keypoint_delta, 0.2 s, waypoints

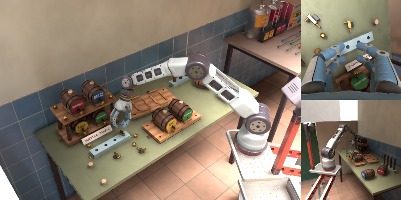R -168 1180 1247, -25 91 -34, -87 -36 -33, 27, tips 19 -21 147, 18 21 147, -18 21 146, -18 -22 146. Base. Camera 1329, 0 63 78, 100 0 0

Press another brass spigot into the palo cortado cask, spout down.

R498509496516509529512513512t500500500i500500500m500501500r500500500
